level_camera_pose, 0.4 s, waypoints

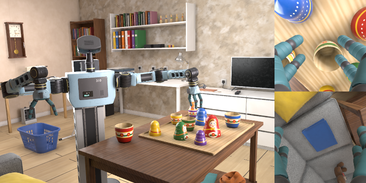R -513 344 1407, 0 100 0, 93 0 37, 112, tips 19 -66 131, 19 66 131, -19 66 131, -19 -66 131. L 382 413 1797, 14 99 4, 24 1 -97, 52, tips 19 34 131, 19 -34 131, -19 -34 131, -19 34 131. Base. Camera 1339, -1 17 99, 100 3 0
R372586602500600500593500537112t500500500i500500500m500500500r500500500 L596603699514599504524501403052t500500500i500500500m500500500r500500500 B500500500

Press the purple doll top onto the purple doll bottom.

L590608658522597499495500400053
